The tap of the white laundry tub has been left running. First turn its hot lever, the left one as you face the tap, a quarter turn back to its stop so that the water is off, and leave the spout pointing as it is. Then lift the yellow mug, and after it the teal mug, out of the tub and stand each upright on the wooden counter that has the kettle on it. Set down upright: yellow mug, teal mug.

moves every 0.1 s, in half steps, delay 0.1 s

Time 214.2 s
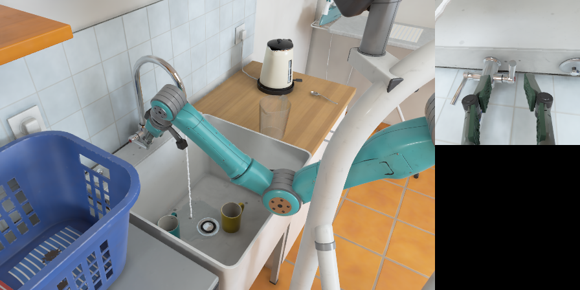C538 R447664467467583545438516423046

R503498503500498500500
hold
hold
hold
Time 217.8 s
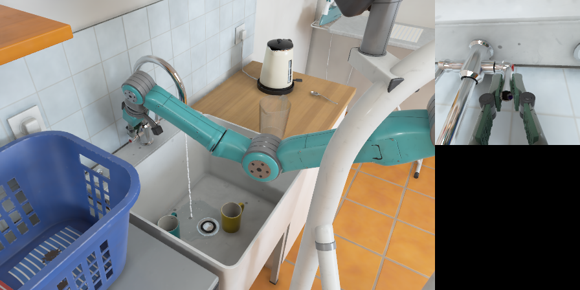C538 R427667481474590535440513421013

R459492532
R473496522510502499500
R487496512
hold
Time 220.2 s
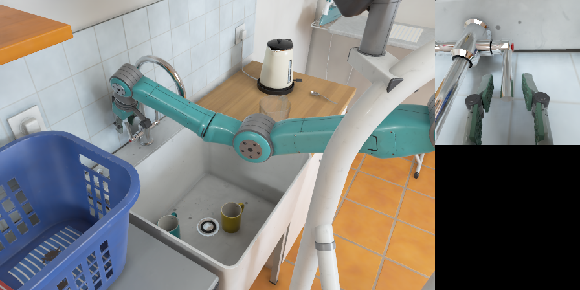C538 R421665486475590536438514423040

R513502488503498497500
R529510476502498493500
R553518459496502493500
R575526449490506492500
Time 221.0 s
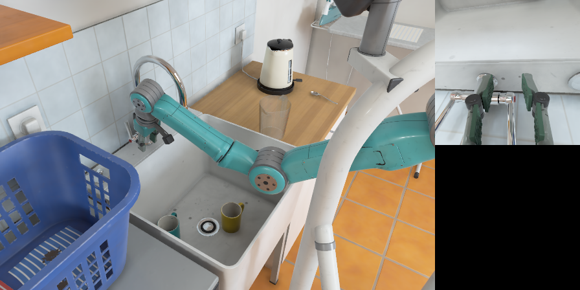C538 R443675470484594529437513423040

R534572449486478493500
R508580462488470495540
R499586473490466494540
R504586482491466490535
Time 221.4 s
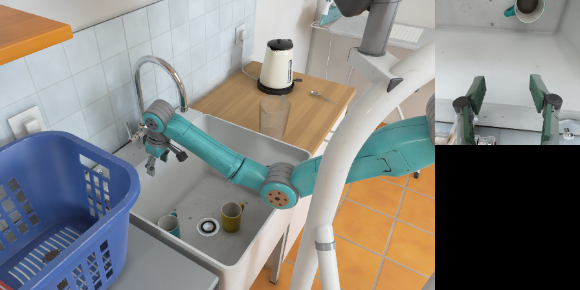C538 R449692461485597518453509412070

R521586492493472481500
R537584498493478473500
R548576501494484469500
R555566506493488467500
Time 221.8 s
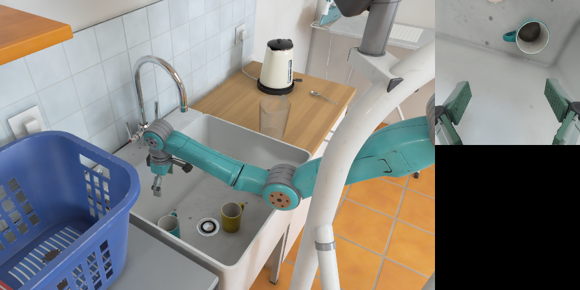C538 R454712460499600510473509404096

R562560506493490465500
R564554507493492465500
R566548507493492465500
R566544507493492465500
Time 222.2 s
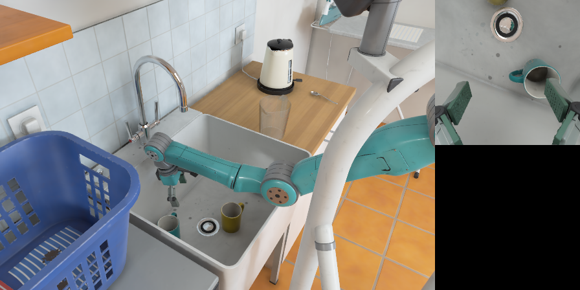C538 R467726462525597505483509402096

R568544506491494465500
R570544506488494464500
R572542505488492464500
R571538503489492468500
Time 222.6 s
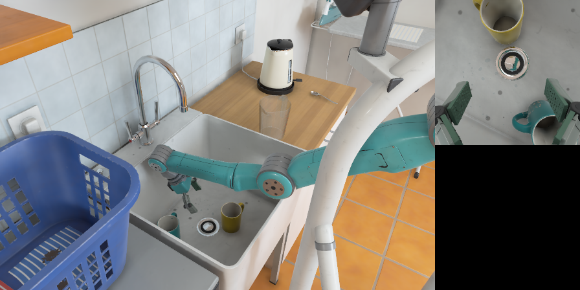C538 R482736463550587500491505401096

R565528501493496473500
R552518500494498479500
R529506500497498488500
hold
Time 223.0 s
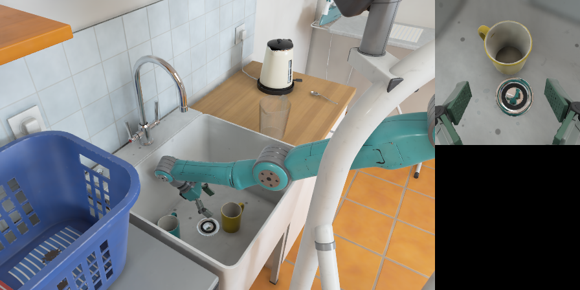C538 R494743464565576497495501400096

R501498498
R501498498500500500500
hold
hold
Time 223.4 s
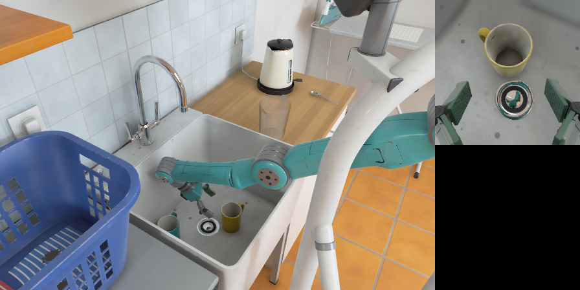C538 R495743464566575497495501400096

hold
R504498499
R518510497499502498500
R534526497499506496500
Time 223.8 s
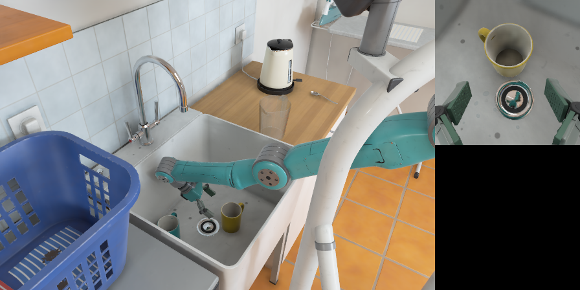C538 R495743464566575497495501400096

R545536496499508496500
R550538495499508496500
R552540492498506494500
R552540492500502494500
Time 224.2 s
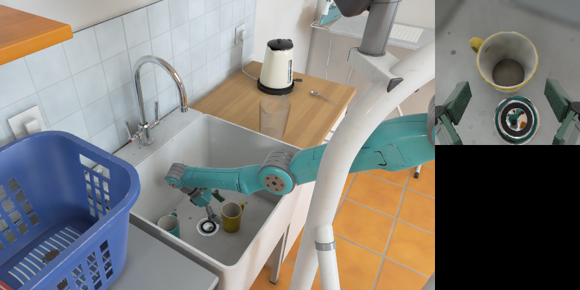C538 R505752463568573492489500401096

R546534494500500494500
R538526496498500494500
R520512499
hold
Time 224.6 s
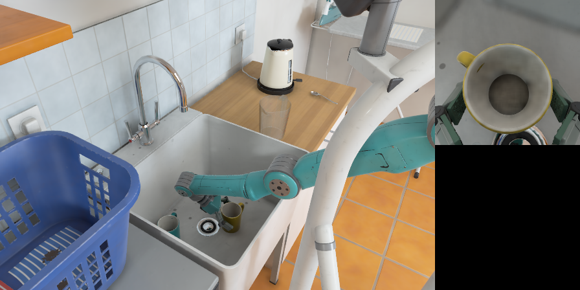C538 R513759463572569491489499401096

hold
R501496498500500500460
R501496498500500500460
R501496498501500502460
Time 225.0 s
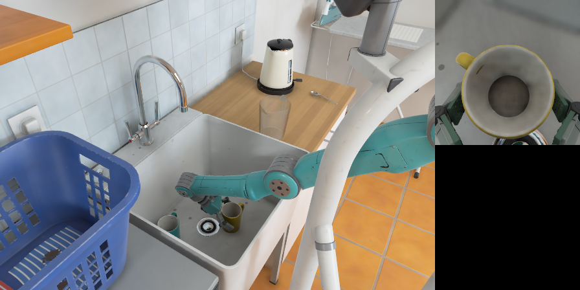C538 R514759462572569491489499401096

hold
R504498499502500499460
R502498499500500500490
R502498499500500500490
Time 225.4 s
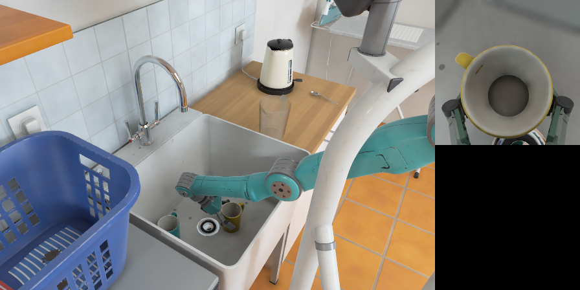C538 R514759462571570492489500401076

R502498499500500500490
hold
hold
R503498497
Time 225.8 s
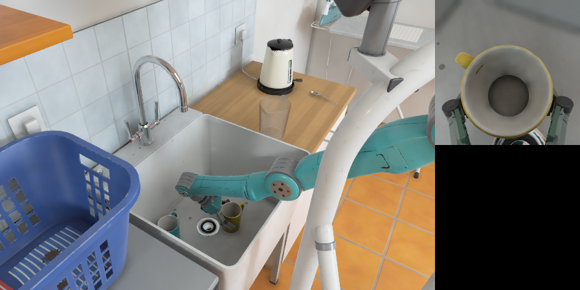C538 R513759463571570492489500401076

hold
hold
hold
R497488497500510500500
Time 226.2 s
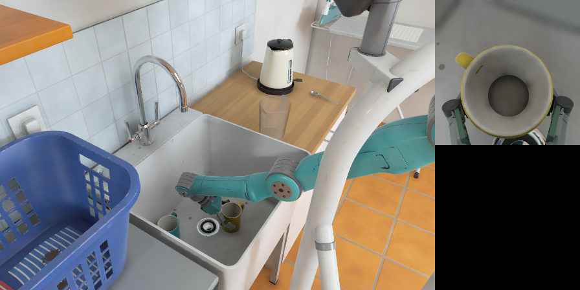C538 R514759462571570492489500401076

R492480492500520500500
R488480487500528500500
R490486480500536500500
R492488477500540500500
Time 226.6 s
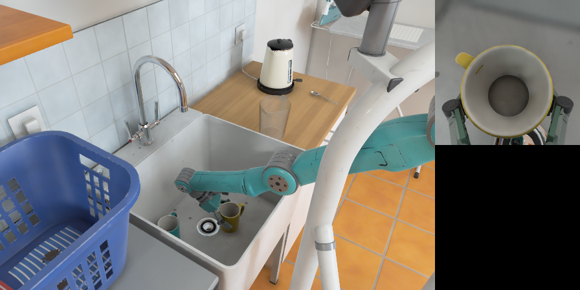C538 R512757460569570480473500404076

R492488477500540500500
R488490478500538500500
R487490481498538501500
R482488486498540501500
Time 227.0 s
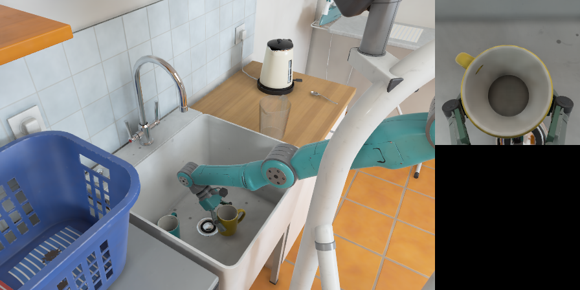C538 R509756455561569461446500416076

R478486489500540500500
R476482494500538500500
R475480499501538502500
R470474504501540502500
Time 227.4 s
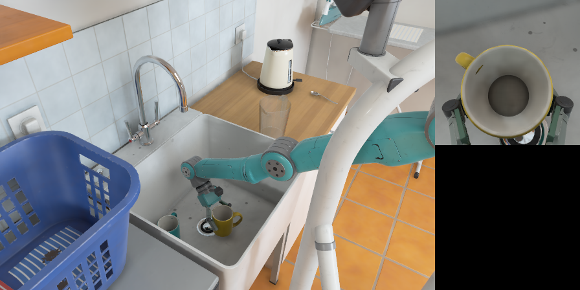C538 R504753453547569445424500436076

R471472506500540500500
R466466513500538500500
R465462516500538500500
R466458522500540500500
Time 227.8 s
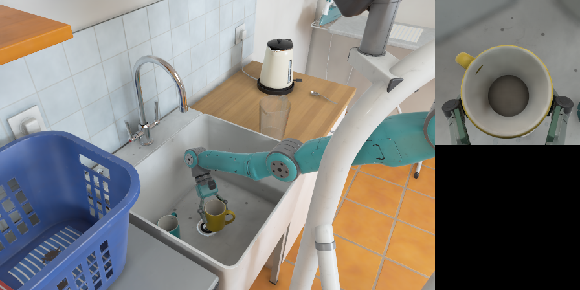C538 R496748456529570434408500461076

R466454526499540502500
R467448530499538502500
R468444534500538500500
R469440537500538500500
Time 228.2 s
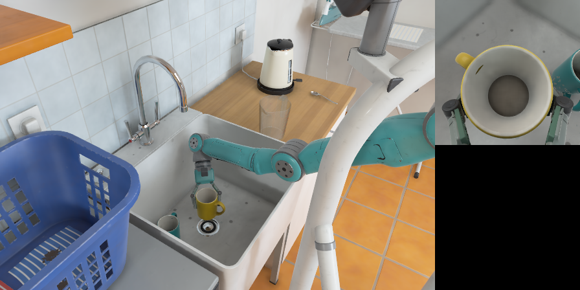C538 R488738462508570429401500490076

R472436541500538500500
R474430542500538500500
R479426543501540502500
R481422545499538502500
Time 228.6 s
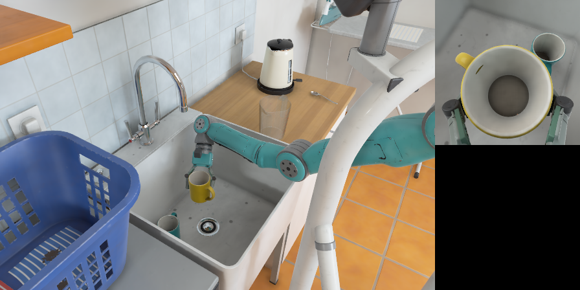C538 R482724471487570430402500519076

R486420547498538501500
R492418548500538500500
R499416548500538500500
R503414549498538501500
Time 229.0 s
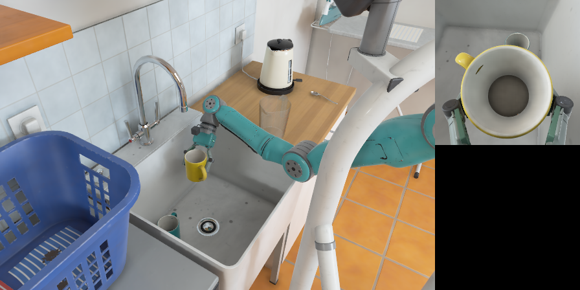C538 R479707482467570437412500547076

R510414551501538502500
R516418552501538502500
R523420554498538501500
R530424556498538501500
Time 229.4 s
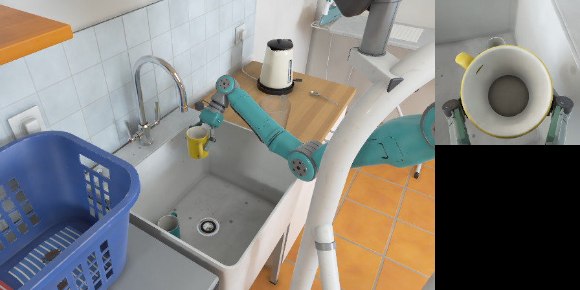C538 R481689493449570449429500571076

R537428560500538500500
R544434563500538500500
R551438567501538502500
R557444572501538502500
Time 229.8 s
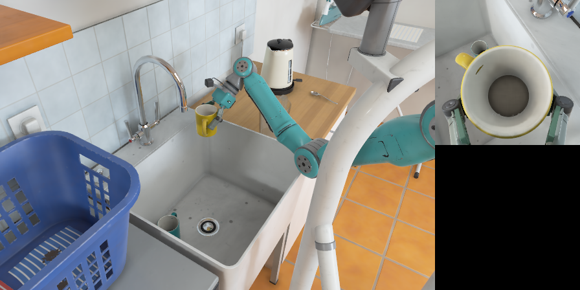C538 R489674507437570466453500588076

R562450574500538500500
R568456575500538500500
R572462576502538499500
R577468577502536499500
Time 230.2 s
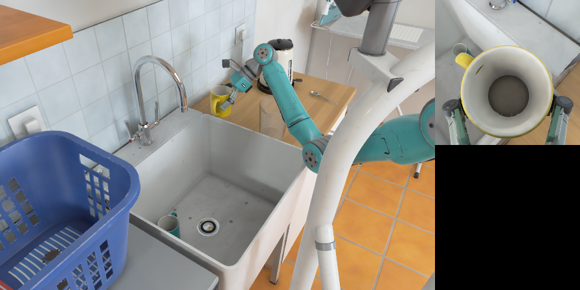C538 R503664524429569486481500598076

R581472576500534500500
R584478573500534500500
R585484570500534500500
R589490567502534499500
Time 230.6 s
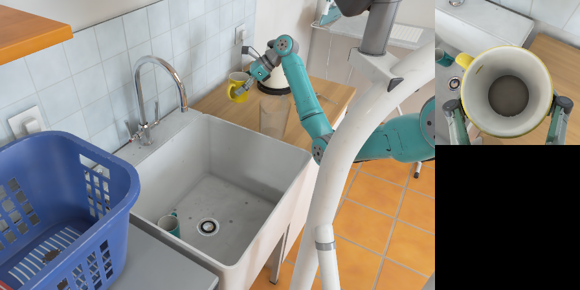C538 R521659541428570505507500600076

R593494566502534499500
R593498562500534500500
R596504557500532500500
R597512552502532499500
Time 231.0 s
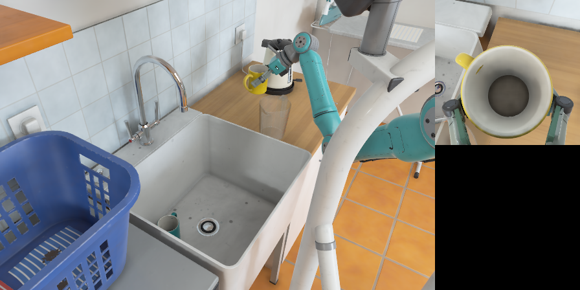C538 R541659556432570523532500595076

R598520548502534499500
R598528542500532500500
R600536533500532500500
R597546523500532500500
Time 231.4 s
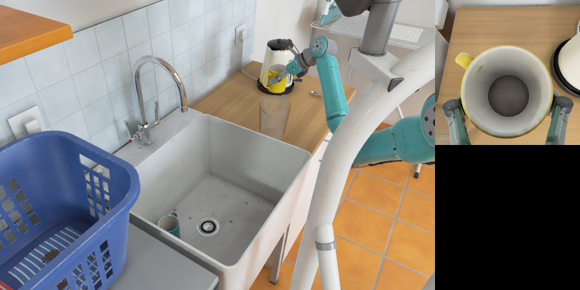C538 R563665567439570539554500584076

R593556514502532499500
R586568506502530499500
R576574496499526498500
R558574491499522498500
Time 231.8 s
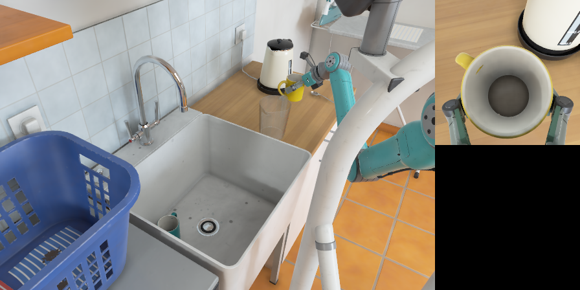C538 R582679570450569552572500569076

R539566490500516500500
R519546493
R505524495
hold
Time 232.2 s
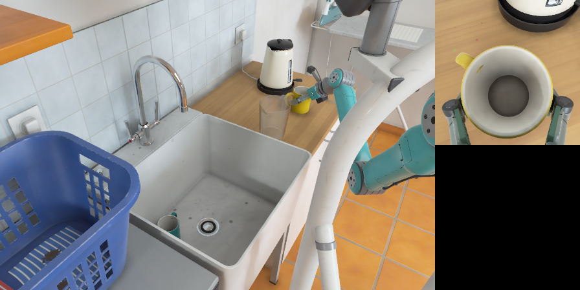C538 R590692569455569556578500562076

R499502496
R499502498500500500500
hold
R501496498
